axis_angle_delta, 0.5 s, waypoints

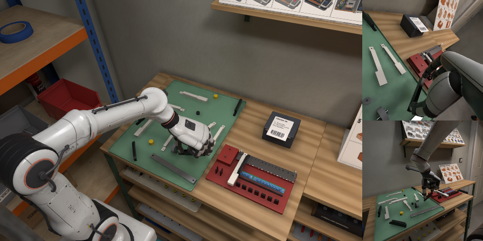R 476 -125 967, -1 6 -100, 36 -93 -6, 54, tips 22 15 177, 21 117 178, 9 62 90, -14 58 81, -31 59 73. Base. Camera -86 -450 1801, 58 38 -71, 47 -88 -9

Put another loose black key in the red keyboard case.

position: 1.1 -5.5 1.9; rotation: 0.01 0.01 -1.00 34.1; gripper: 4.0; thumb: 0.1 1.0 -0.1; index: 0.1 -1.0 -0.1; middle: 0.0 0.2 -0.2; ring: -0.1 0.3 -0.2; little: 0.0 0.1 -0.1
base: 0.0 0.0 0.0
